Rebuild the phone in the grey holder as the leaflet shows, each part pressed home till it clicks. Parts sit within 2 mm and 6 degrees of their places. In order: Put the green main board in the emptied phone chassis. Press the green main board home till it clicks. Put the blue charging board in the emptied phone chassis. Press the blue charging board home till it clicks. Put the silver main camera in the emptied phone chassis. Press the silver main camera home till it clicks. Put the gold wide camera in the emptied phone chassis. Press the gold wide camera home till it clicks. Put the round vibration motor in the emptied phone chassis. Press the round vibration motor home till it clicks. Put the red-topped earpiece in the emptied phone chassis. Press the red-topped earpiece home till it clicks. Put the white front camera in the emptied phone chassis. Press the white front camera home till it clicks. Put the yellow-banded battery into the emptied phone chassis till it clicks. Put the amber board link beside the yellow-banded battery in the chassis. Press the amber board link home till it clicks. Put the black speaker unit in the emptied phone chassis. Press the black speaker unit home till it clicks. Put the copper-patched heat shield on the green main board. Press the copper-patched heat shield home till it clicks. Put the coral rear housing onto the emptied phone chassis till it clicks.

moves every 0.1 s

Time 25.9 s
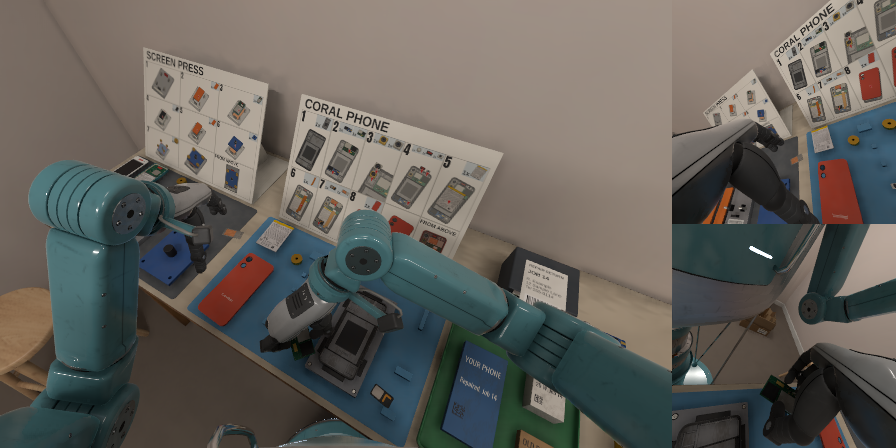C551 R487621292500600497408499461018t517524607i517569607m506545565e571594282 L447598327500600500501500400096t515512623i521394624m504394625e424604262 E500552

R537514524500478500500
R538516524500477500500
R539517525500476500500
R538518525500475500500
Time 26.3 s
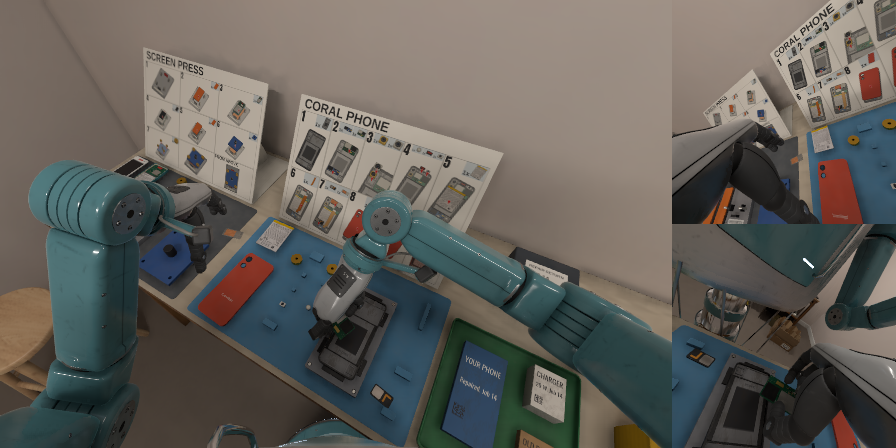C551 R503627302501600497425498433018t517524607i517569607m506545565e578589286 L447598327500600500501500400096t515512623i521394624m504394625e424604262 E500552

R535520523500476500500
R530522519500479499500
R520521513501484499500
R510519506501490500500
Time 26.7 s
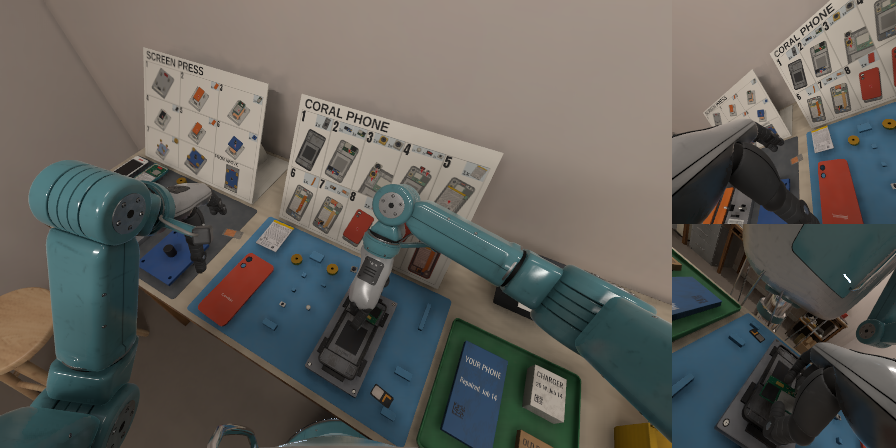C551 R515636310502600497448498414018t517524607i517569607m506545565e577586290 L447598327500600500501500400096t515512623i521394624m504394625e424604262 E500552

R503512502
hold
R500500500501500499500
hold
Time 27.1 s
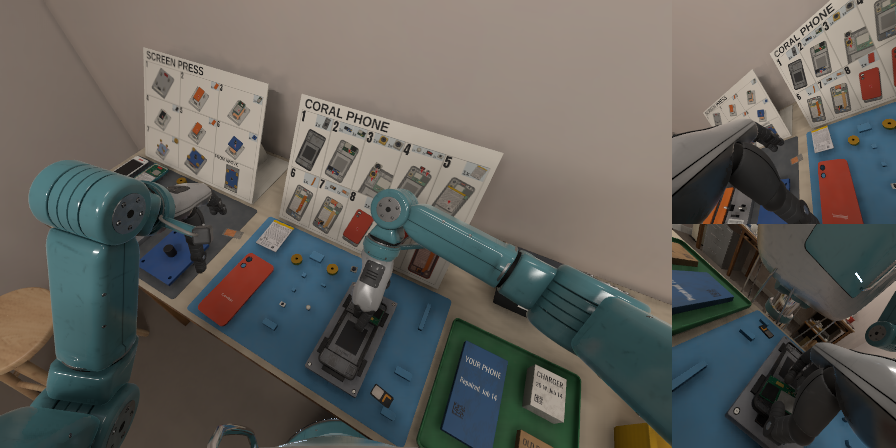C551 R516639311502600497452499412018t517524607i517569607m506545565e576586290 L447598327500600500501500400096t515512623i521394624m504394625e424604262 E500552

hold
R499500501497499496500
R498501501494499491500
R497501502494499489500
